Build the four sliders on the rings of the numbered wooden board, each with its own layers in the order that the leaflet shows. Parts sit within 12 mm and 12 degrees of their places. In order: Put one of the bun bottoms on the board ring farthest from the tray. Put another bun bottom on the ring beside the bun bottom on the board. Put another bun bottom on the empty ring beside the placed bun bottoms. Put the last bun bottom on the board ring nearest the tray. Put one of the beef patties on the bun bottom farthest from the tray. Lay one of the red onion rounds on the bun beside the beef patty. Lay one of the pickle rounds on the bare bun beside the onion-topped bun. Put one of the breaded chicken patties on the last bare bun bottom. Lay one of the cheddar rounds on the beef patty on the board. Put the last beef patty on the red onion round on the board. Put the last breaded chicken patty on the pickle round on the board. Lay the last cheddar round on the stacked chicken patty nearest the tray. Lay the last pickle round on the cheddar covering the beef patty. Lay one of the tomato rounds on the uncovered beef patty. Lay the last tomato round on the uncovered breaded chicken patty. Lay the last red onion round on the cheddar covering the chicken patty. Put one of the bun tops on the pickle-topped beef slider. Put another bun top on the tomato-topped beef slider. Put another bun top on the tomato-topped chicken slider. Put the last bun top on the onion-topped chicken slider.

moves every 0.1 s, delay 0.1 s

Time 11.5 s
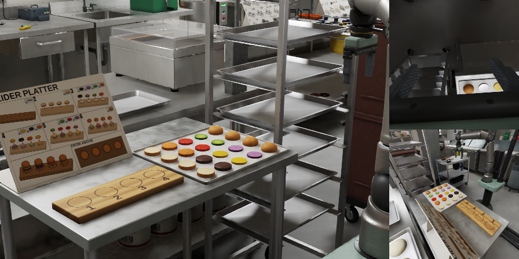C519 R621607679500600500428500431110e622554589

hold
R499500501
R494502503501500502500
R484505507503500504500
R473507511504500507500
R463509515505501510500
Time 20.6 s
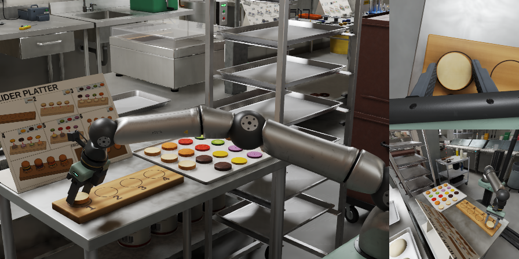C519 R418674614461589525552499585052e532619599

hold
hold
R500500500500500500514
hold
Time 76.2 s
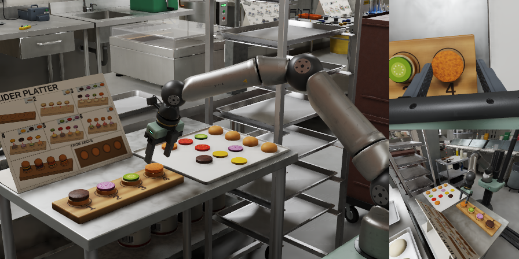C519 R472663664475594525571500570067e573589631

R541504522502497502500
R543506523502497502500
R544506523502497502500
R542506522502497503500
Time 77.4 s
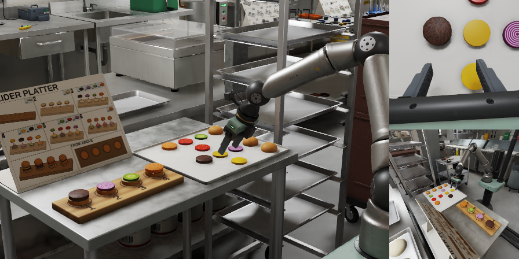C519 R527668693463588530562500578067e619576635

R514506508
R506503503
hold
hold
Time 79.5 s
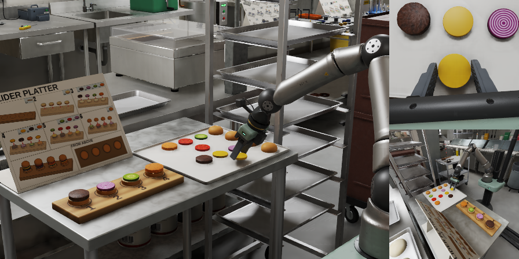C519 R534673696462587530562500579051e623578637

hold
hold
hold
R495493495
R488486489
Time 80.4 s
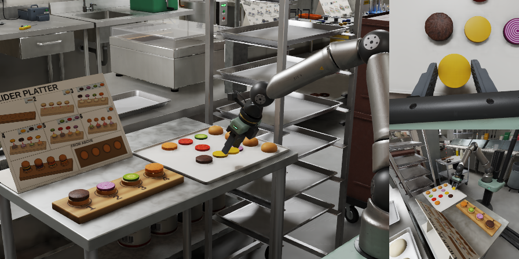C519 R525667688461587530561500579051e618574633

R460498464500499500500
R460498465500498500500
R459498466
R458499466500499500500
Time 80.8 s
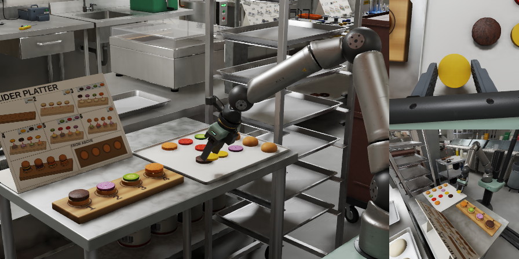C519 R507666672461587529560500580051e605572628

R458498466500498500500
R458498467
R458498468500499500500
R456498468500498500500
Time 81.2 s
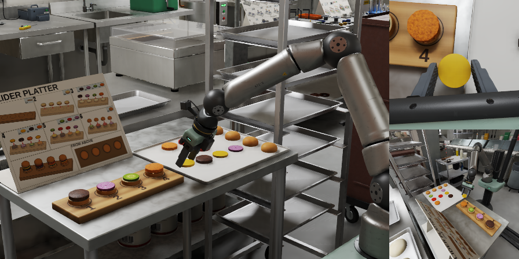C519 R489665657461587528558500581051e591574626

R457498469
R456498469500498500500
R455498469
R455499471500499501500
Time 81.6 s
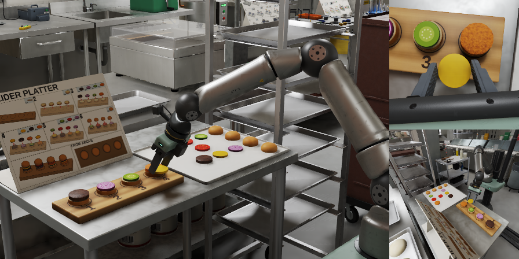C519 R469665643460588527556500583051e576580623

R455498471500498501500
R455498472
R455498473500499500500
R454498473
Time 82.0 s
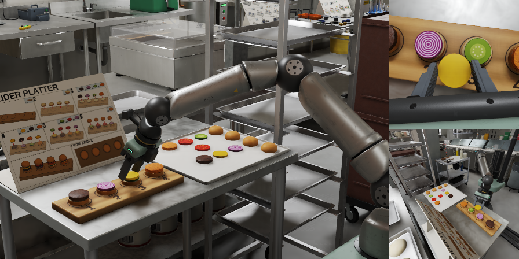C519 R449664631460588526554500584051e560589619

R453498474500499501500
R454499475501498501500
R460503478
R467507482
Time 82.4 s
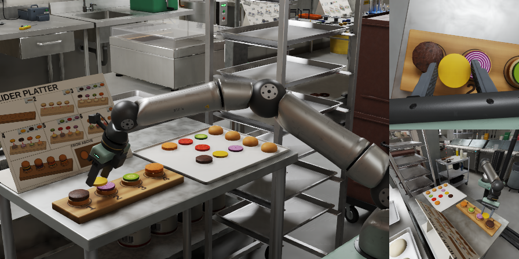C519 R429663619459588525552500585051e543604609

R480509490
R491510496
R497505500
R499502500
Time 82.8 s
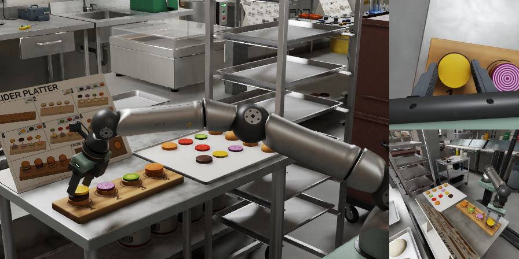C519 R419667614459588526552500585051e534615600

hold
hold
hold
R500500500500500500516
hold
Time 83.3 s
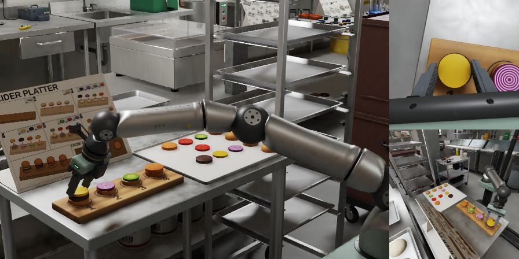C519 R419668614459587526552500585051e534616600

hold
hold
R500498500
R501489502
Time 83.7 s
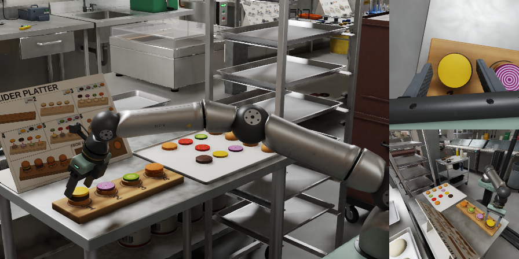C519 R419668614459587526552500585067e534616600

R505479504
R515477514499501500500
R525480525499501499500
R533490533499502498500
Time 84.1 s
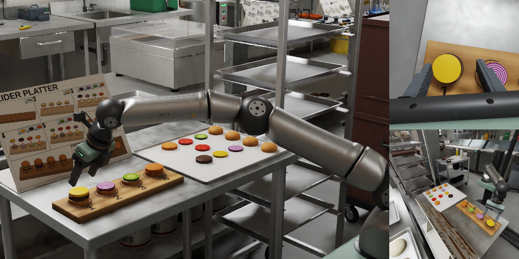C519 R423659618459588525553500585067e537611602

R537500535499503498500
R539505538499503498500
R540505539499503498500
R539505538498504498500
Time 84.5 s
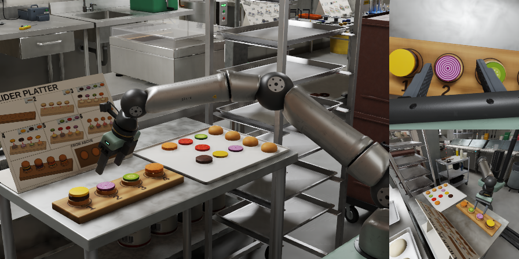C519 R440659634462589526556500583067e550599616

R539505538498504498500
R539505538498504498500
R539505538498504498500
R539505538498504497500
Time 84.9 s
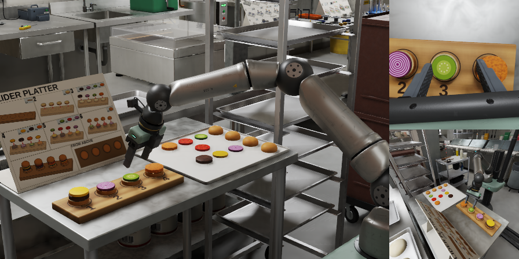C519 R457661651466590526561500579067e564591626

R539505539498504497500
R539504539499504498500
R539505538499504498500
R539505538498504498500
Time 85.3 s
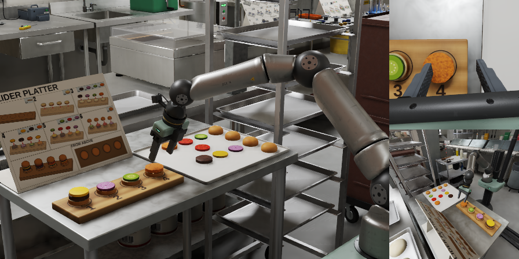C519 R475663668471592526566500575067e576588633

R539505539498504498500
R540505538499503498500
R539505537499503498500
R536505536499503499500
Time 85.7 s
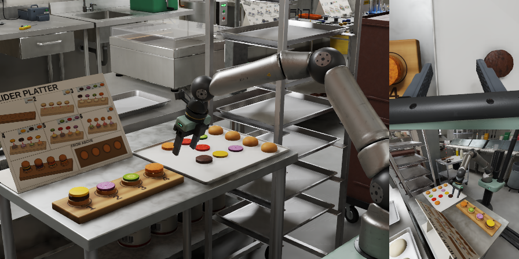C519 R492666685474593525570500572067e588587639

R532507532499502499500
R524511523
R515513514
R507509506
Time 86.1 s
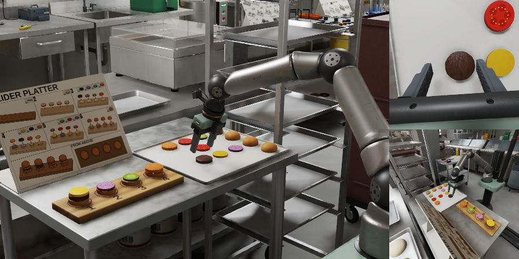C519 R504669697476594525572500570067e596589644

R502503502500501500500
R499500500
hold
hold
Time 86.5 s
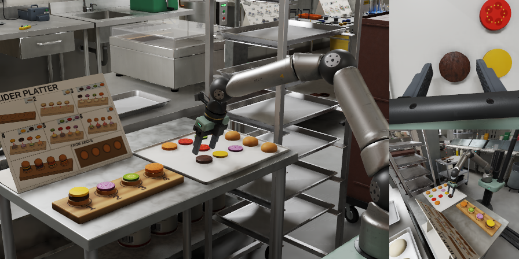C519 R505671698476594525572500569067e597590645

hold
R500510500
R500520500
R500520500
R500513500
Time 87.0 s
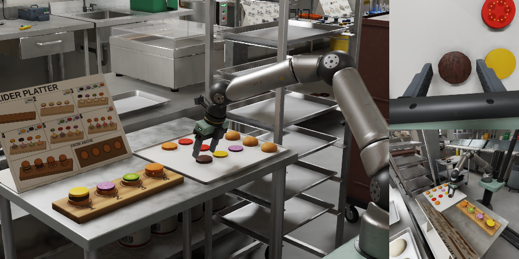C519 R505675698476594525572500569067e596591645

R500507500
hold
hold
hold
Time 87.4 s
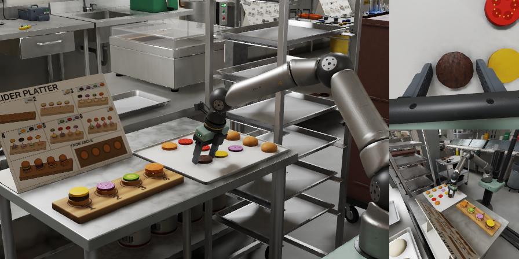C519 R505679698476594525572500569067e596592646

R500500500500500500487
hold
hold
hold
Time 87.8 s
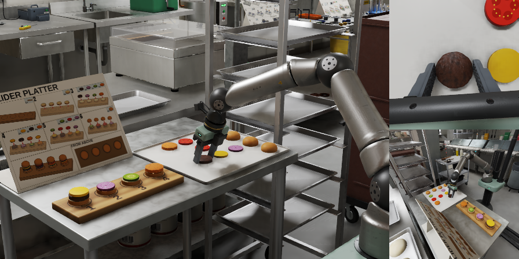C519 R505679698476594525572500569056e596592646

R500492500
R500479500
R500477500
hold
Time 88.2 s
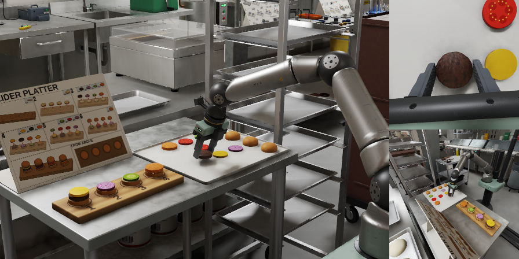C519 R505673698476594525572500569056e596591645

R500498501
hold
hold
R497491497
R493482492
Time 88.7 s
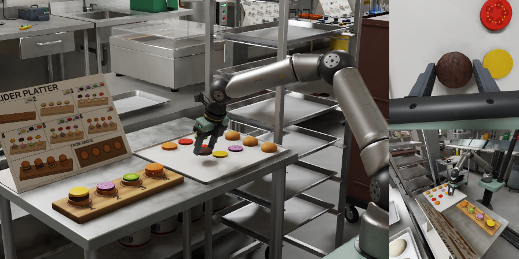C519 R505672698476594525572500569056e597590645

R483481482
R473488474
R466493468
R465497465
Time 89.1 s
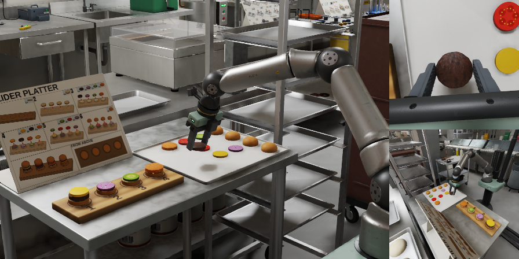C519 R498665691476594525572500569056e592588641

R464499464
R463499464500499500500
R463498464
R464499464
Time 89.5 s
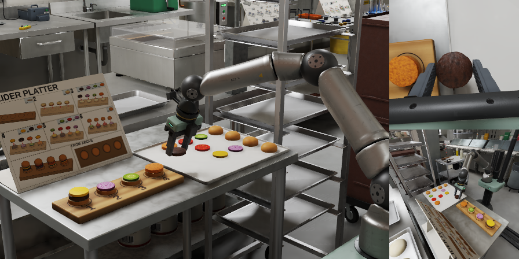C519 R482664675476594525572500570056e581588636

R464499464
R463499464
R463498464
R463498464
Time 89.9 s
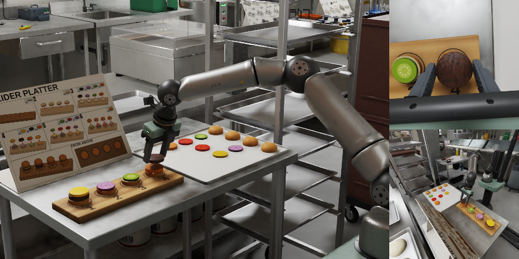C519 R466663659476594525572500570056e568592630

R464498465
R464499464
R463499464
R464501465
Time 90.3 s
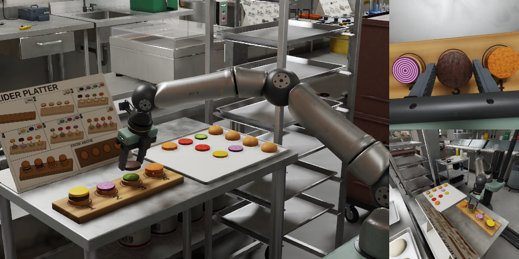C519 R450663644476594525572500570056e553599621

R470508471500499500500
R478514478
R488515488
R495512495
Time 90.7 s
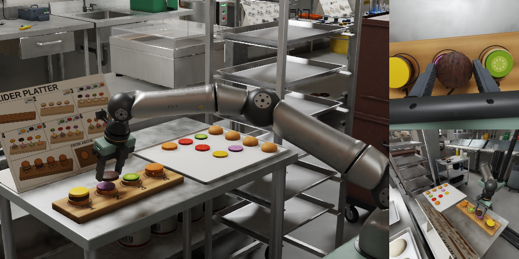C519 R437666631477594524571500570056e541609611

R499506500500500501500
hold
hold
hold
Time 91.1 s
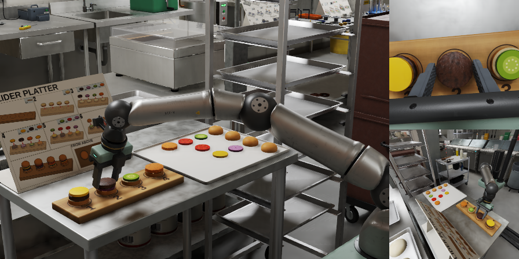C519 R435669630476594524571500570056e540611610

R500500499500500500511
hold
hold
hold
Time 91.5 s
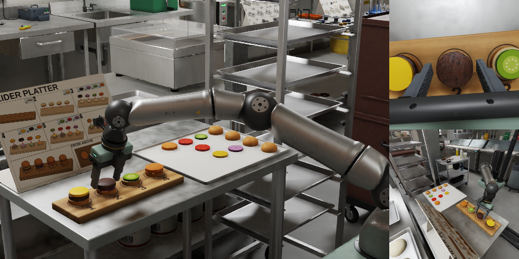C519 R435669629476594524571500570067e540610610

R500499501
R501490502
R502480505
R507476518
R513481532501500501500
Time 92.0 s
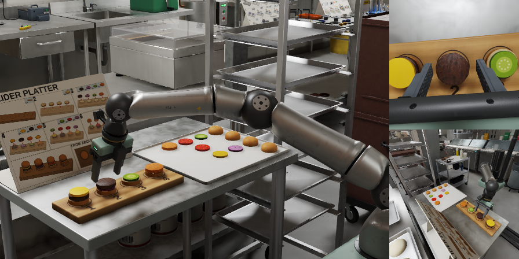C519 R436663631476594524571500570067e540609610

R517491543502500502500
R519500547502500502500
R519505549502500502500
R520505550503501503500
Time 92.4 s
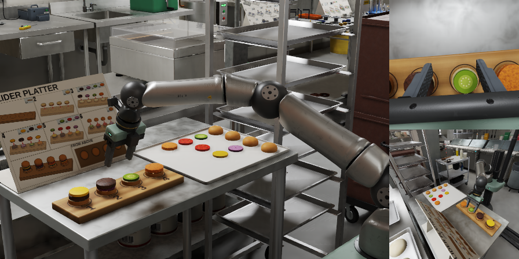C519 R444660650473593527571500570067e548605619

R520506549503500503500
R520506550503500503500
R520505550503500503500
R520504549503500503500
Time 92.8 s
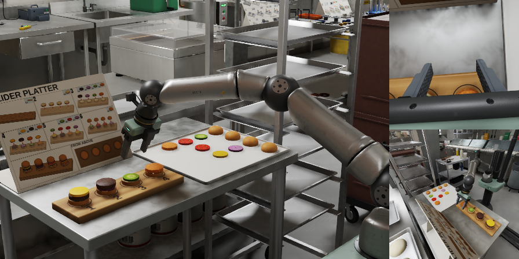C519 R453663672469590531571500570067e557604629

R520505549503501503500
R520506549503501503500
R520506550503500503500
R520505550503500503500
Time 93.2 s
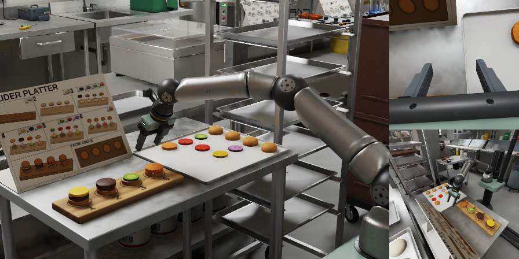C519 R461665694466587535572500570067e564606638

R520505550503500502500
R520505549503500502500
R518505546502500502500
R516505541502501502500
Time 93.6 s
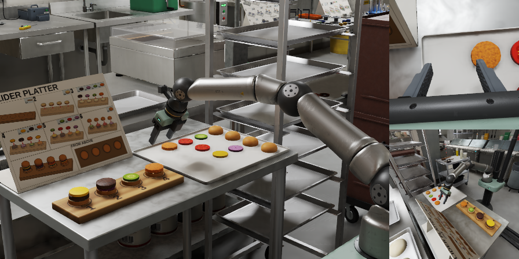C519 R470667716463584539572500570067e569612645

R512507532
R509507523501500501500
R505505511
R502501503
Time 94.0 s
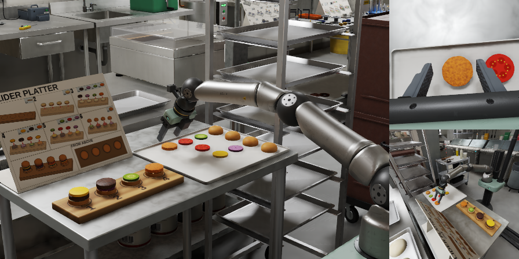C519 R475670729461583540572500569067e569621649

hold
hold
R499510500
R499520500
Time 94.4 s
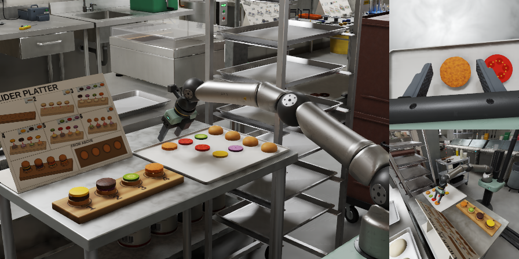C519 R476671729461583540572500569067e570621650

R500520501
R500513500
R500507500
R500503500
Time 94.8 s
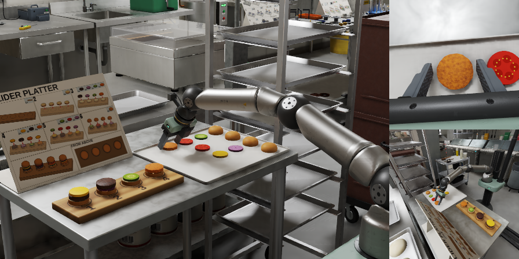C519 R475678729461583540572500569067e570623651

hold
hold
R500500500500500500487
hold
hold
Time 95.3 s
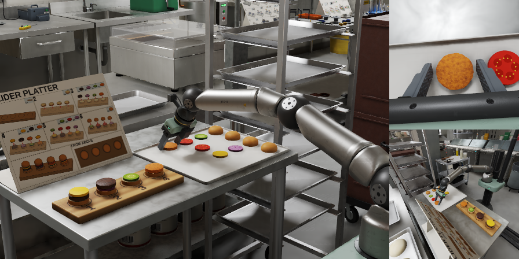C519 R475678729461583540572500569056e570624651

hold
R500498500
R500486500
R500476500
R500482499
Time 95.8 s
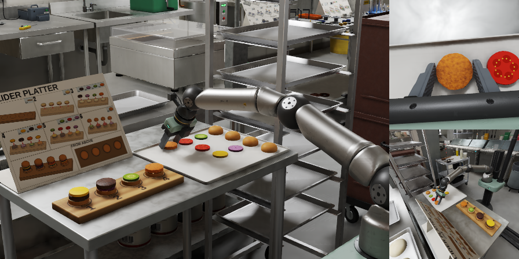C519 R475676729461583540572500569055e570623650

R500494500
hold
R500500500
R499500498
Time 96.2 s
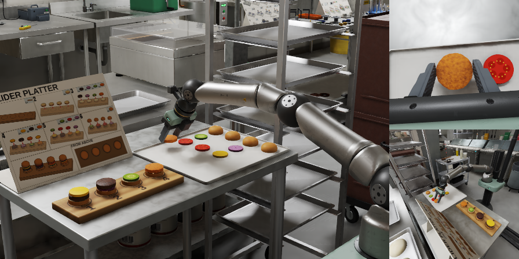C519 R475671729461583540572500569055e569621650

R495499491
R490497482e498486494
R484496472
R481495464
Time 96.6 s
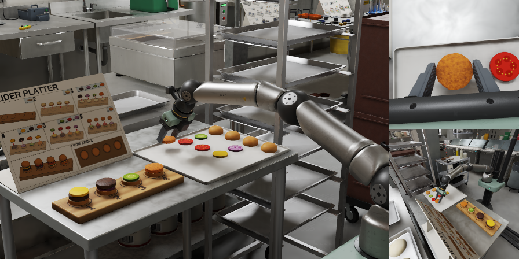C519 R473671725461583540572500569055e569618648

R480495458
R480494456
R481495455
R482495453500499500500
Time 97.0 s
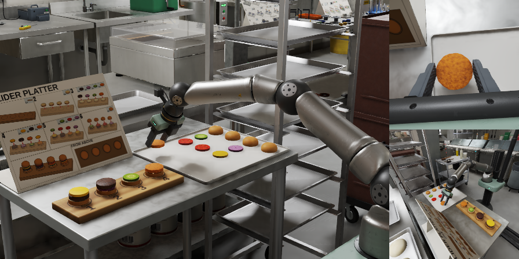C519 R464669708461583540572500569055e567609643

R484494453
R486494453
R487494452
R488494452
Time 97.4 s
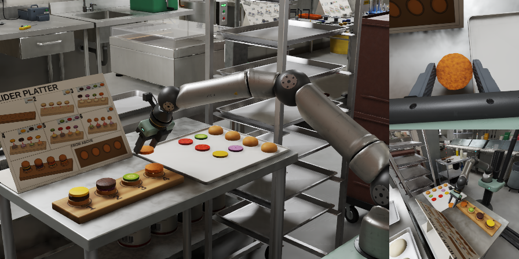C519 R457666687461583540572500570055e565601635

R490495452
R492495451
R493495450
R494497453
